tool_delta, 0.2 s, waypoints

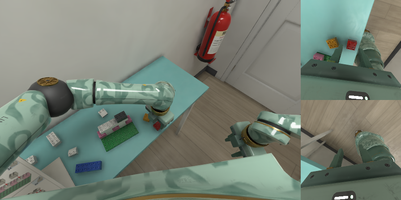R 315 549 135, -1 100 1, 12 1 -99, 48. L 33 565 248, -1 100 0, 67 1 -74, 48. Base. Head -9 57. Camera 620, 0 84 54, 100 0 0

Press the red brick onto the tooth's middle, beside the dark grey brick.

R500500500499500501500 L502500503500501500500 B500500500
